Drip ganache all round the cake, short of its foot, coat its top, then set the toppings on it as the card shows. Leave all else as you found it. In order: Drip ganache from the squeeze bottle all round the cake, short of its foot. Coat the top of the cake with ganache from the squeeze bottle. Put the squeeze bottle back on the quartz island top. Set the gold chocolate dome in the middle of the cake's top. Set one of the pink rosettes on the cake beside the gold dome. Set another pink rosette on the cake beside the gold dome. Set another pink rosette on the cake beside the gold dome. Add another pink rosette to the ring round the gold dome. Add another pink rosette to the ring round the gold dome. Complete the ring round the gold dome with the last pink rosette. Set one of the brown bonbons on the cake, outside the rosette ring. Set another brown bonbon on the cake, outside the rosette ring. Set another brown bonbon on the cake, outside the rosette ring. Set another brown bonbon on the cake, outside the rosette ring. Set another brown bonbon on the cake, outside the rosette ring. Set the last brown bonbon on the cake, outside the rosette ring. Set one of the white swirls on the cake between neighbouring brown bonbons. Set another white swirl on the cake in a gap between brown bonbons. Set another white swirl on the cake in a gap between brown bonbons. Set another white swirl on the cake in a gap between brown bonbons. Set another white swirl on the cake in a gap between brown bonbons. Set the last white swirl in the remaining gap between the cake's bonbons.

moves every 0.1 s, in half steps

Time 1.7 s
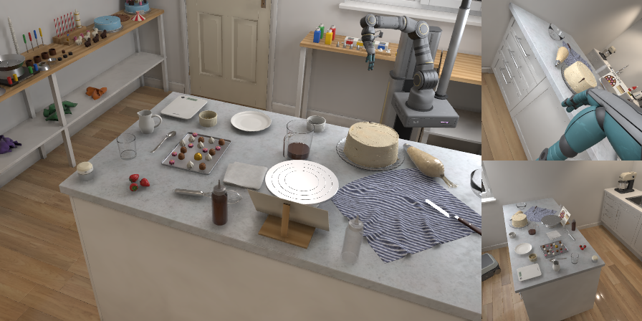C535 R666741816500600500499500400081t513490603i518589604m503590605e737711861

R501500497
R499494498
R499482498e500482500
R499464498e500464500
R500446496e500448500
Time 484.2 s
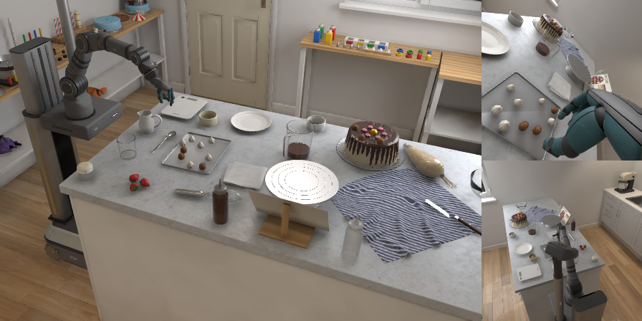C535 R423735692500600500587500452021t512516604i513563605m506536562e334690745

R564602461
R563616463
R553626467
R543630474
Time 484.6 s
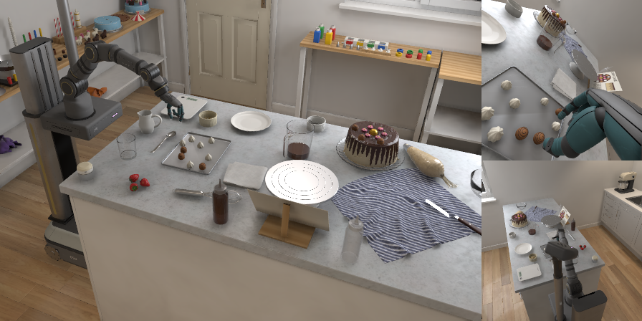C535 R433752686499600500587501452022t512516604i513563605m506536562e344699739

R533632481
R522626486
R513610490
R506586495
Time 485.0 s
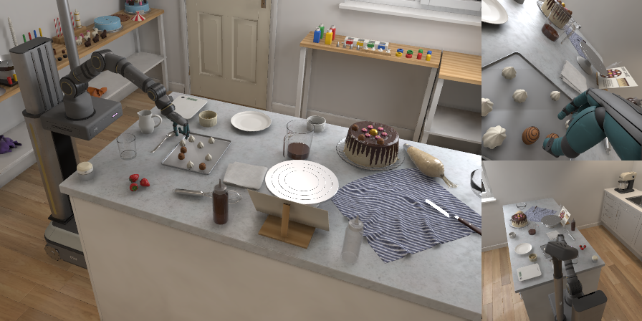C535 R437772683499600500587501452022t512516604i513563605m506536562e350707735

R504554498
R502528499
hold
hold
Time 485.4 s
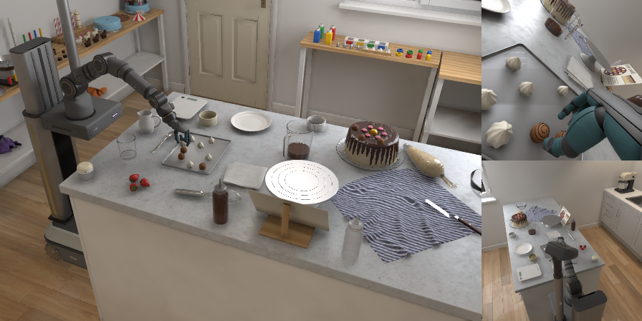C535 R438779683500600500587500452022t512516604i513563605m506536562e351709734

hold
hold
R499524503
R501546506
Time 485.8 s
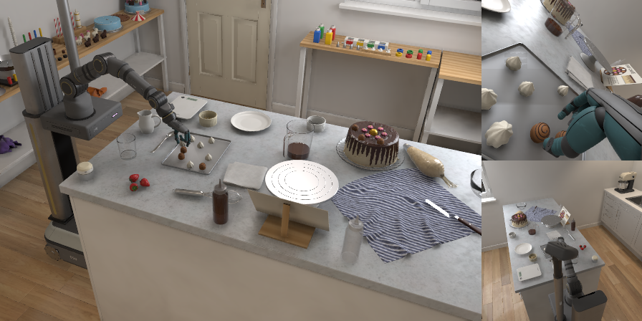C535 R438780683500600500587500452022t512516604i513563605m506536562e351709734

R501556506
R502546504
R500528500
R500514500
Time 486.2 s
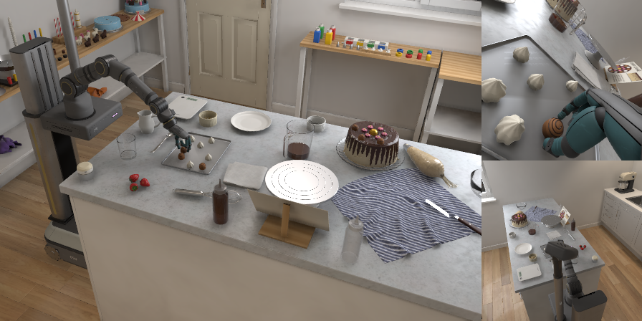C535 R438787684500600500587500452022t512516604i513563605m506536562e353712734

hold
hold
hold
hold
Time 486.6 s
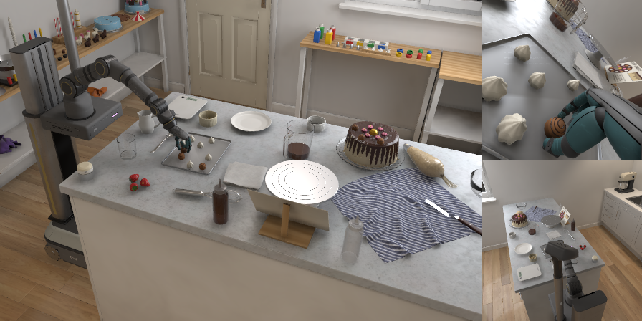C535 R438788684500600500587500452022t512516604i513563605m506536562e353712734

Rt500505500i500494500
hold
Rt500505500i500494500
Rt500504500i500494500
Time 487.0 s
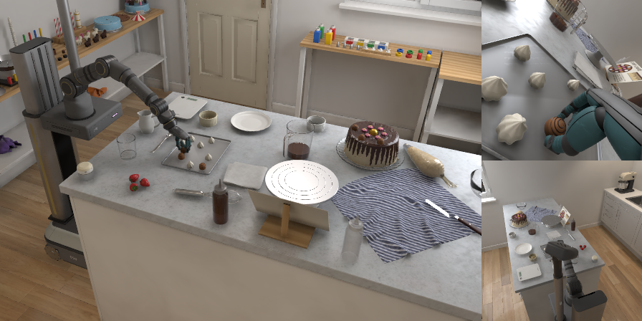C535 R438788684500600500587500452015t512519604i513559606m506536562e353712734

Rt501500500i500498500
Rt501504499i501494498m500500499
Rt501506499i501493498m500500497
Rt500509498i501492498
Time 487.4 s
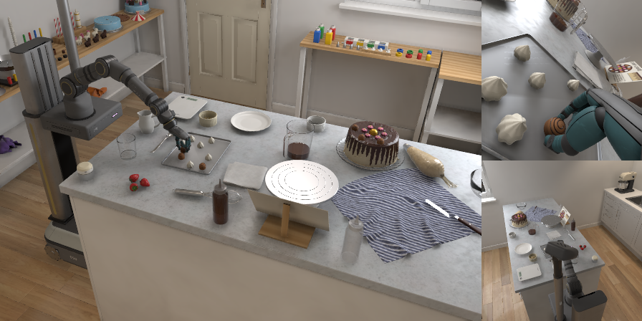C535 R438788684500600500587500452014t513520604i513556605m506536561e353712734

Rm500500497
Rm500500497
hold
Rt501507499m500500497
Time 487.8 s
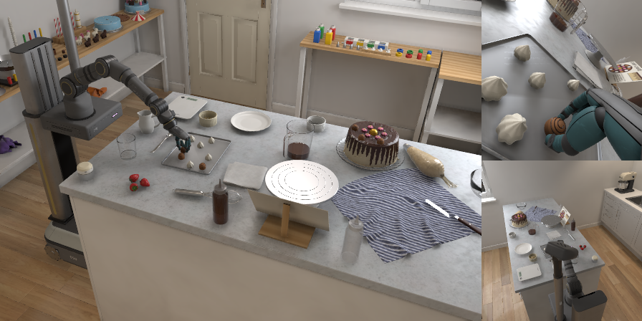C535 R438788684500600500587500452013t512521604i513556605m506537557e353712734

hold
hold
R497476499m500501498
R498448501
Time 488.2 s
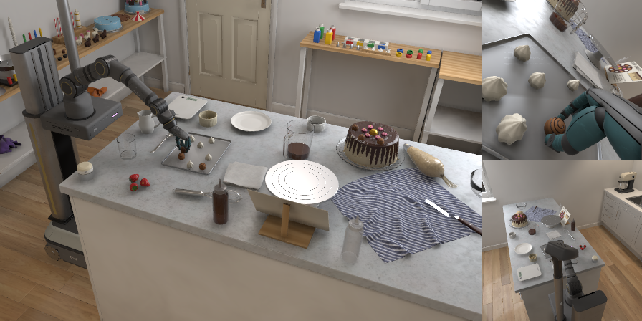C535 R438787684500600500587500452013t513521604i513556605m506537555e353712734

R497414508500498500500
R496388521500494500500
R493378543500490500500
R490378566500484500500
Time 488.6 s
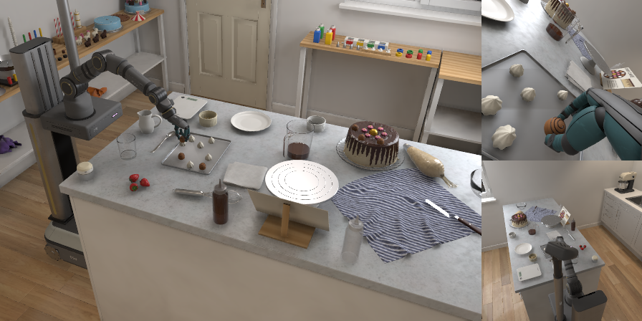C535 R438773687500600500589500454013t513521604i513556605m506538554e349705737

R484388588500480500500
R484398606500476500500
R481410616500472500500
R481420624501470502500
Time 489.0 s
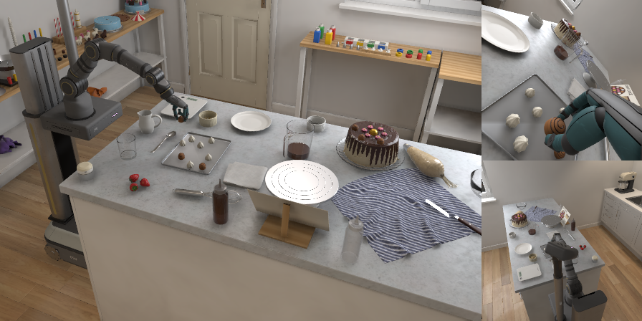C535 R435756701500600500593499464013t513521604i513556605m506538554e341695744

R479428630501468502500
R478434632501466502500
R478440637502466499500
R478446637502466499500
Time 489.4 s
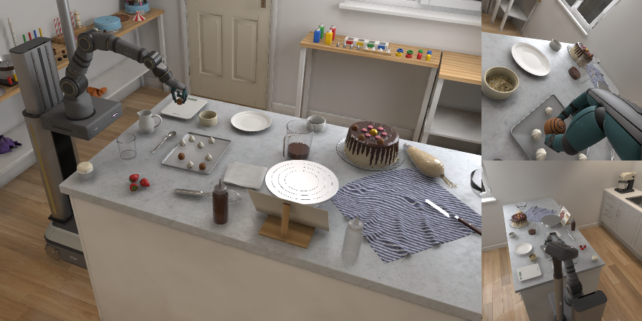C535 R432745722500600500598500481013t513521604i513556605m506538554e333688750

R479450639500466500500
R479454639501468502500
R477458640501468502500
R477460640501470502500
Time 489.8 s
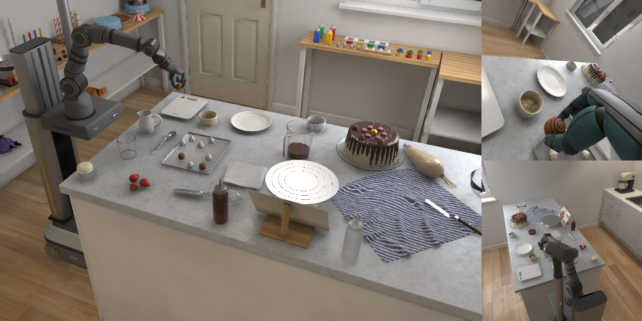C535 R429738744500600500600500499013t513521604i513556605m506538554e326685755

R477462640500474500500
R479466634500478500500
R481474616502482499500
R486480592503486501500
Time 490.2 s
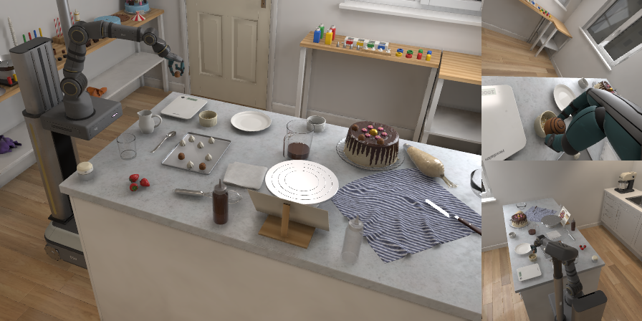C535 R426733765500600499599500512013t513521604i513556605m506538554e321683758

R490488557
R496492530
hold
hold
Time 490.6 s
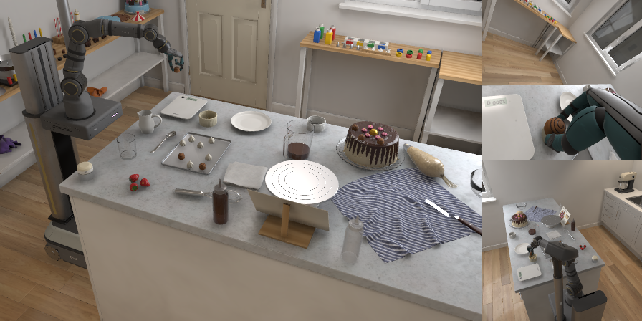C535 R424731773500600500599500516013t513521604i513556605m506538554e321683759

R499500498500500500500
hold
hold
hold
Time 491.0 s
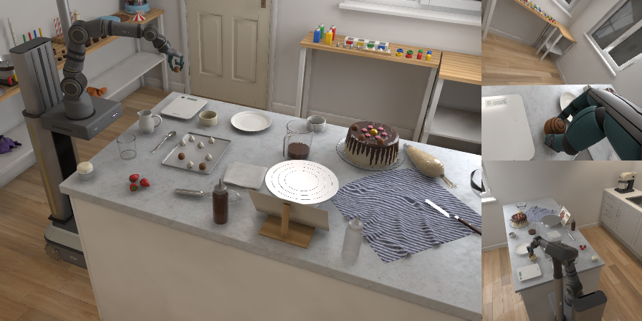C535 R424731773500600500599500516013t513521604i513556605m506538554e321683759

R501498497t499507499 B499503498
B497508494
B495514489
B493520485
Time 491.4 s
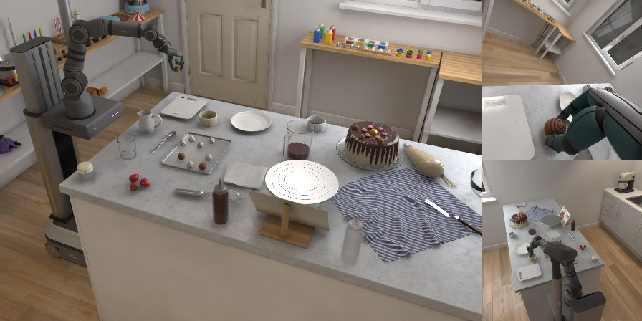C535 R425731773500600500599500514013t512521605i513556605m506538554e321683762

B491526481
B490532477
R500500500 B488537472
Rt502507498 B487542468
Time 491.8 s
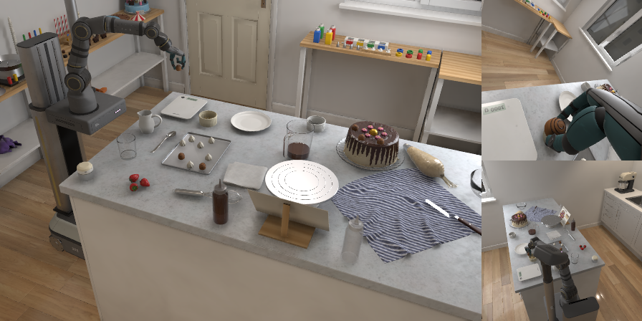C535 R426731778500600500600500507013t511521605i513556605m506538554e322683773

B485546465
B484551462
B482555459
B482559456
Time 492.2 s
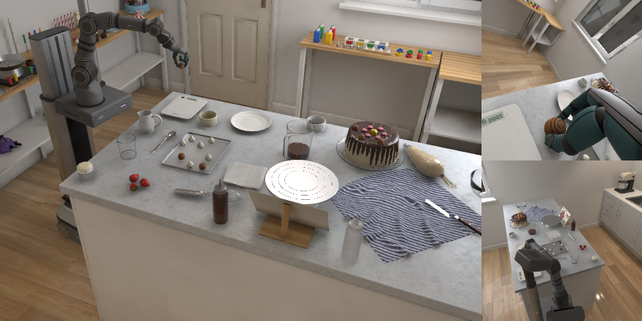C535 R429731785500600500600500496013t513521604i513556605m506538554e325683792

B481562453
B480565451
B479567450
B479569448
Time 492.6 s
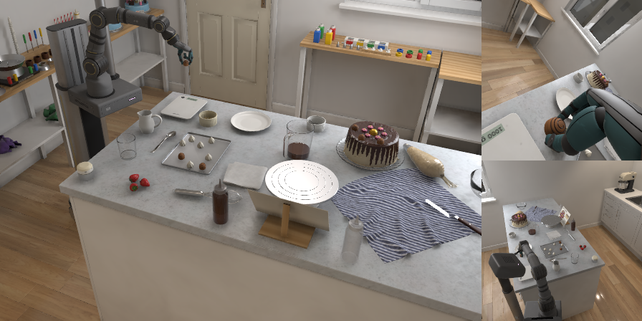C535 R434731793500600500598500482013t513521604i513556605m506538554e332683815

B479571447
B478572446
B478572446
B478572446
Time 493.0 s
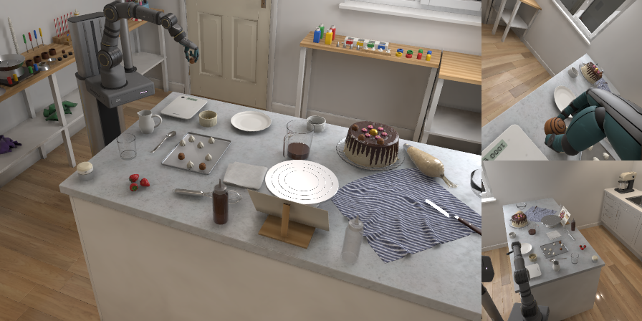C535 R441731801500600500594500467013t513521604i513556605m506538554e344683839

B479572447
B479571448
B479569449
B480566450
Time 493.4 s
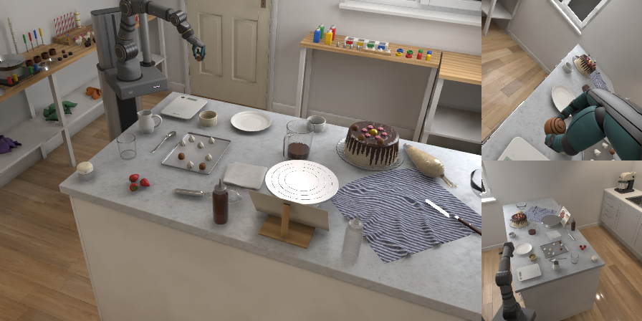C535 R449731808500600500588500452013t513521604i513556605m506538554e359683860

B481563452
B481561454
B482557457
B483553460
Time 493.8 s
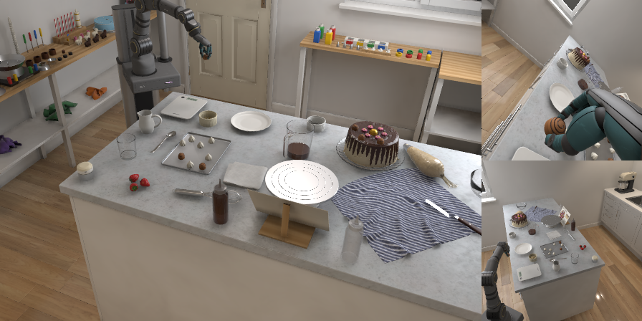C535 R457731813500600500581500441013t513521604i513556605m506538554e375683877

B484549463
B486545466
B487540470
B489534474
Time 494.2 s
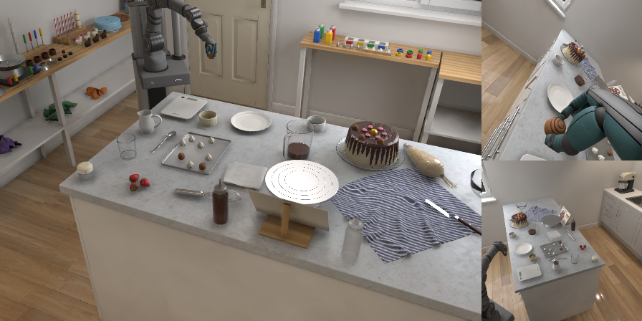C535 R463731816500600500574500433013t513521604i513556605m506538554e388683888

B490529479
B492523483
B494517487
B496511491
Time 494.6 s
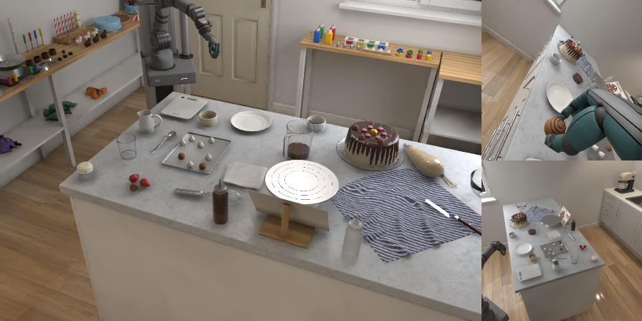C535 R467731817500600500570500429013t513521604i513556605m506538554e395683893

B498506496
hold
hold
hold
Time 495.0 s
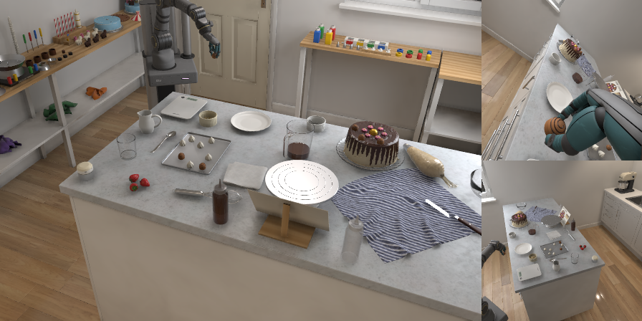C535 R467731817500600500570500428013t513521604i513556605m506538554e396683894

B500502499
B501505498
B503509497
B505514495
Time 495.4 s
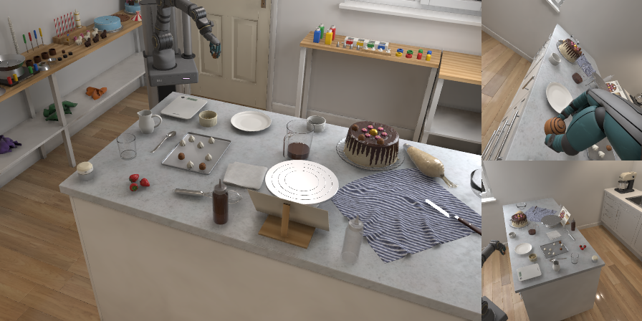C535 R468731817500600500570500428013t513521604i513556605m506538554e398683894

B506519493
B507523492
B508527491
B509532489
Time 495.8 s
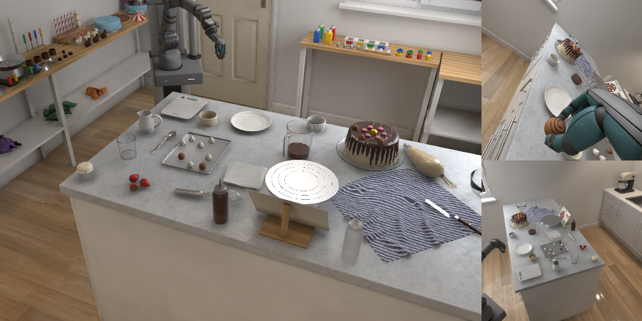C535 R476731814500600500568500427013t513521604i513556605m506538554e407683892

B511536487
B513540486
B514543485
B515547484
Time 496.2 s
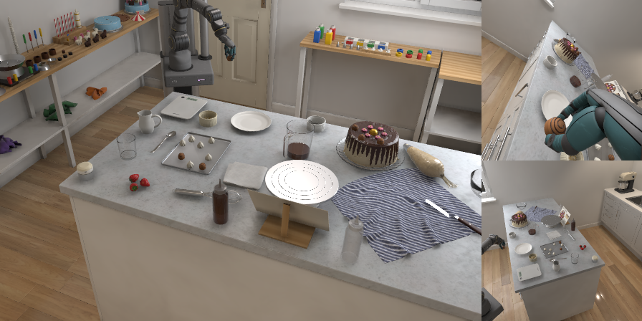C535 R489731808500600500565500424013t513521604i513556605m506538554e423683890

B516550482
B517554481
B518557480
B519559479
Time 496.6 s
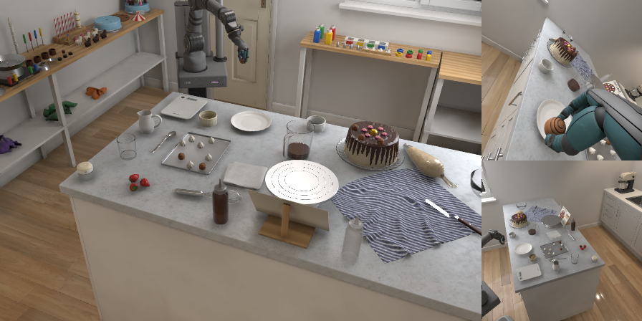C535 R506731800500600500560500420013t513521604i513556605m506538554e445683885

B519561478
B520564477
B521567476
B522569476
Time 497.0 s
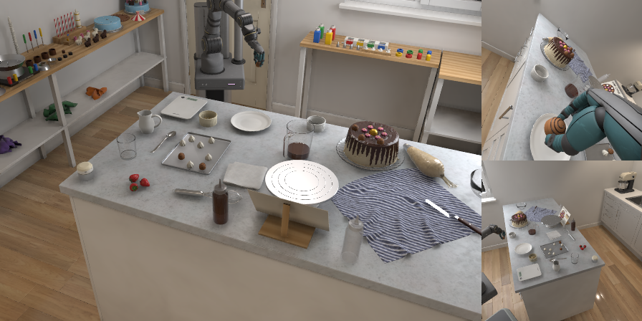C535 R525731790500600500555500416013t513521604i513556605m506538554e471683878

B523570476
B523571475
B524572474
Rt499507499i501494499 B524572474
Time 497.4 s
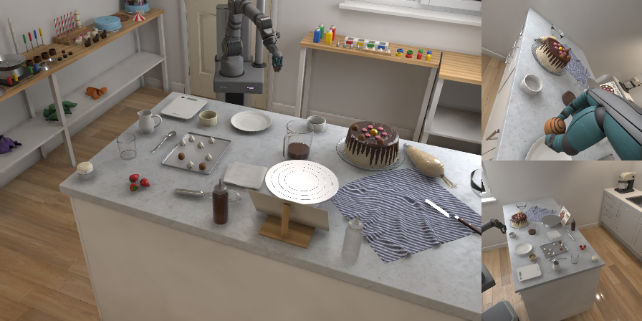C535 R547731776500600500549500413013t513521604i513556605m506538554e499683868

B524573474
B523573474
B523573474
B524573474
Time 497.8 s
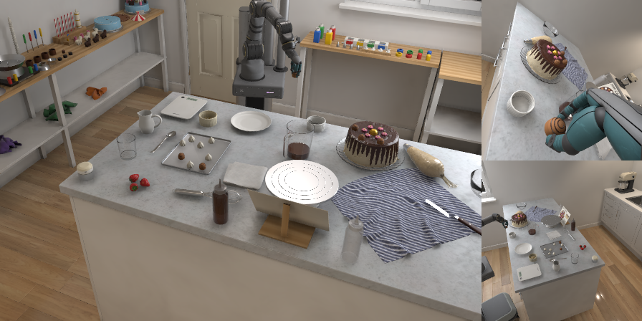C535 R567731760500600500542500409013t511521604i513556606m506538554e526683856

B524573475
B523571475
Rt502507498 B522570475
B522568476
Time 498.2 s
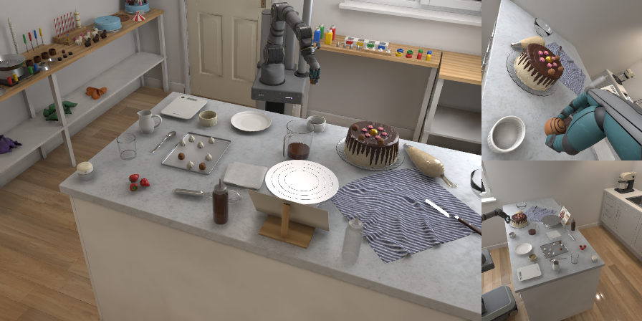C535 R587731743500600500535500406013t511521604i513556606m506538554e553683842

B522567477
B521564477
B520562477
B519560479
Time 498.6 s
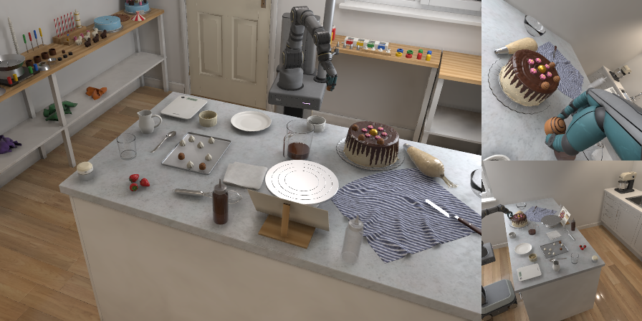C535 R603731726500600500528500404013t512522604i513557606m506538554e576683827

B518557480
B517554481
B516551482
B515548483
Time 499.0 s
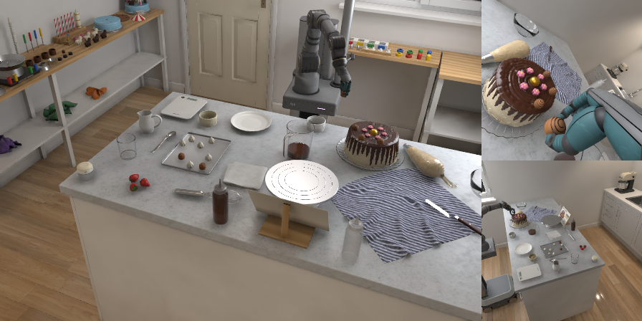C535 R615731711500600500523500403013t512522604i513557606m506538554e594683814

B514544484
B512540486
B511536488
B510532489
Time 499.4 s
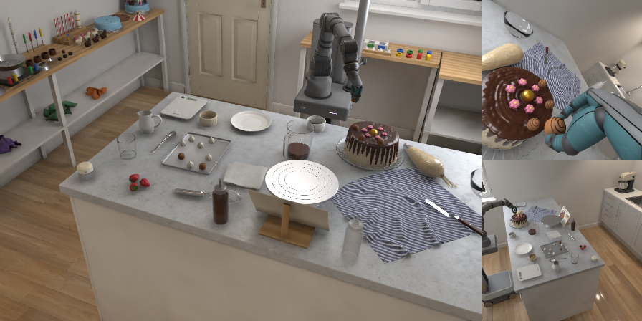C535 R624731700500600500519500402013t512522604i513557606m506538554e608683803

B509528490
B507524491
B506519493
B505514495
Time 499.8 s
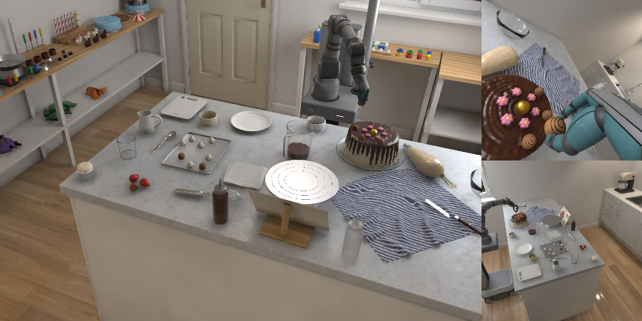C535 R629731693500600500516500401013t512522604i513557606m506538554e615683796

B503510497
B501506498
hold
hold
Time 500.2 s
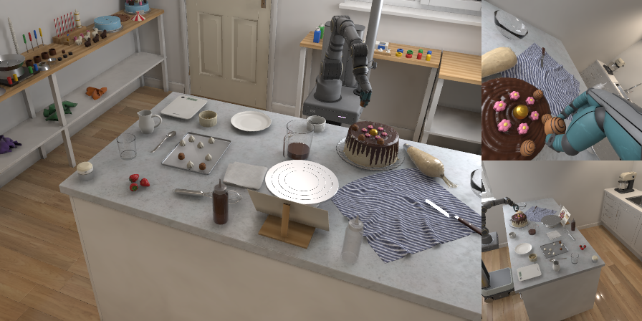C535 R631731691500600500515500401013t512522604i513557606m506538554e618683795

hold
hold
hold
R517504490500498500500
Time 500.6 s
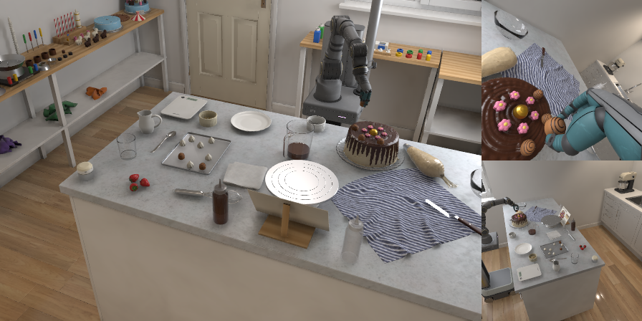C535 R631731691500600500515500401013t512522604i513557606m506538554e618683795

R541508479500496500500
R571518464500490500500
R594526451500486500500
R608536443500482500500
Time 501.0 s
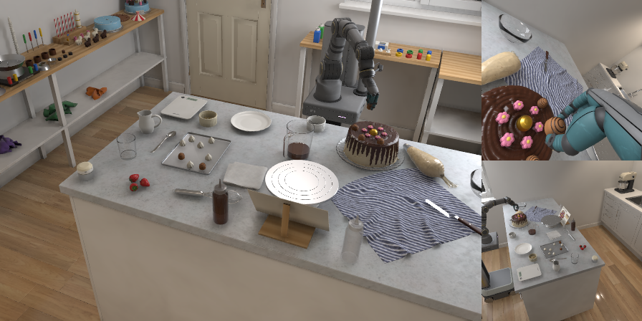C535 R639733687500600500519500402013t512522604i513557606m506538554e619685789

R616546442500480500500
R613560443499482498500
R604576449499484498500
R577592461497488499500
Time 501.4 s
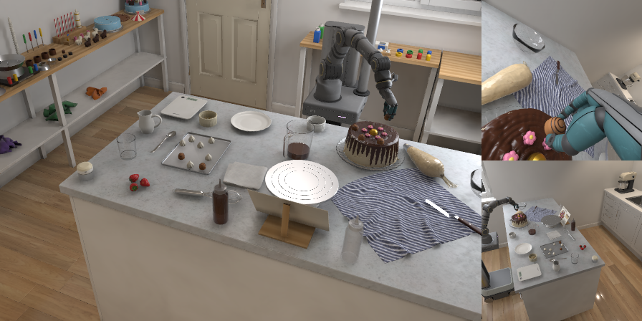C535 R657742678500600501529501404013t512522604i513557606m506538554e624692777

R550602475
R523594488
R509574496
R502546499
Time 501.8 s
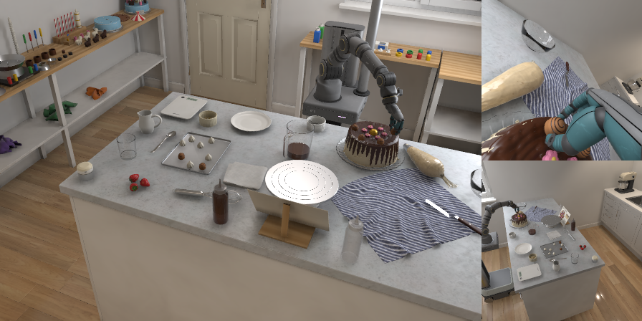C535 R664757674500600500532500405013t512522604i513557606m506538554e627696771

R498524501
hold
hold
hold
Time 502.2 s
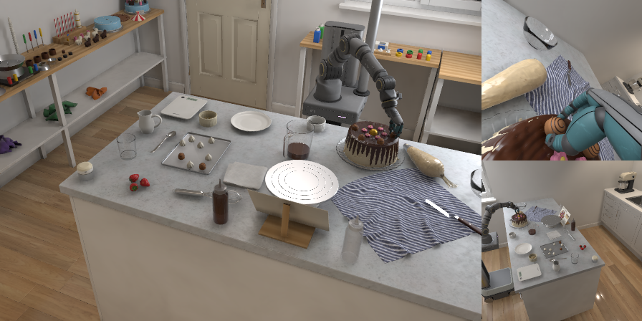C535 R664760674500600500532500405013t512522604i513557606m506538554e627697771

hold
hold
hold
R496496502
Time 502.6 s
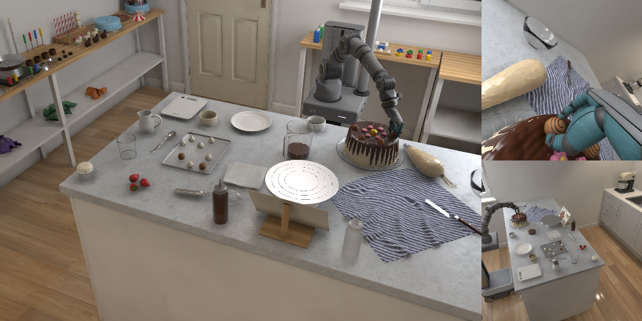C535 R664760674500600500532500405013t512522604i513557606m506538554e627697771

hold
hold
hold
hold
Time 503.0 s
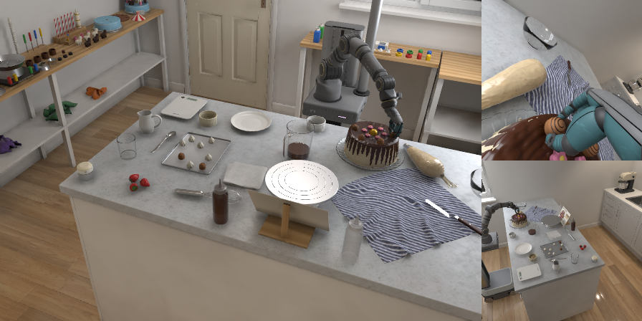C535 R664760674500600500532500405013t512522604i513557606m506538554e627697771

R497500499t501503499i501496499
R497502499t500499500i500499500
Ri500501500
R498498501t500499500i500502500
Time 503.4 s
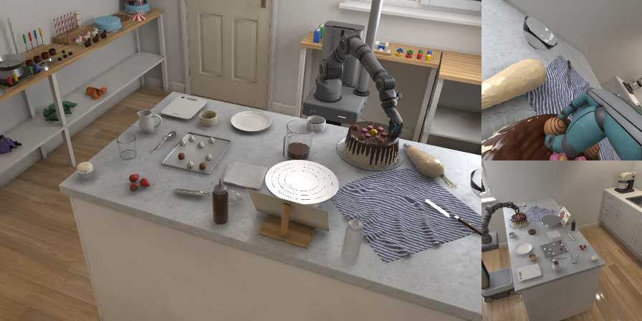C535 R664760674500600500532500405015t512520604i513557606m506538554e627697771

R498486501t500498500i500503500
R496468502t500497500i500503500
R488444503t500496500i500504500
R472426506t500498500m500499504
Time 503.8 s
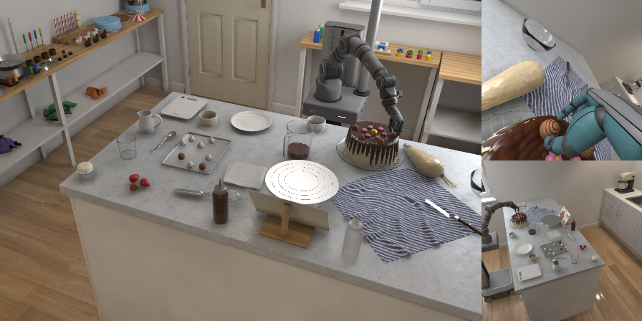C535 R663756674500600500532500405019t512517604i513561606m506538554e627696772

R439422510500506500500m500499506
R406428515500512500500m500499506
R379440519502518499500m499500505
R366450523502524499500
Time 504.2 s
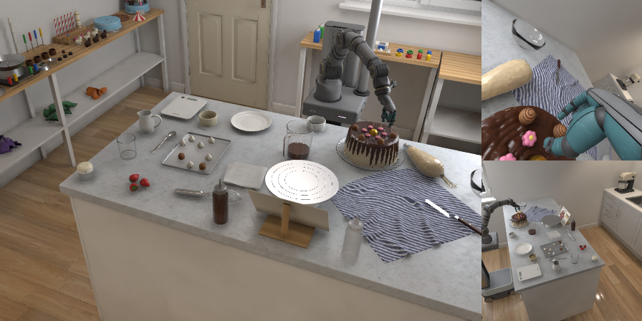C535 R652745676500600500527500404020t512516604i513563606m506536560e622692777

R359460523500528500500
R357466524500532500500m500500501
R357470524500534500500
R355474523500536500500
